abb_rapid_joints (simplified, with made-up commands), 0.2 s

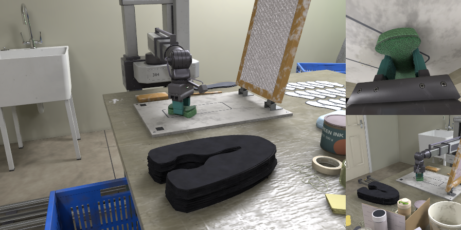R joints 6 101 101 0 -90 -47, 648 -67 32, 0 0 -100, 65 -76 0, 35. Torso joints 505. Base. Camera 1616 -385 387, -90 26 -35, 29 96 -3
MoveAbsJ [6.5,101.2,101.2,0.2,-90.2,-46.7], v10, fine, tool0;
g_MoveTo 35.4;
Set_torso [505.0];
Set_base [0.0,0.0,0.0];

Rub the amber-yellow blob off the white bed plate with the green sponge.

MoveAbsJ [6.6,101.3,101.3,0.0,-90.0,-46.8], v10, fine, tool0;
g_MoveTo 32.7;
Set_base [0.0,0.1,0.0];
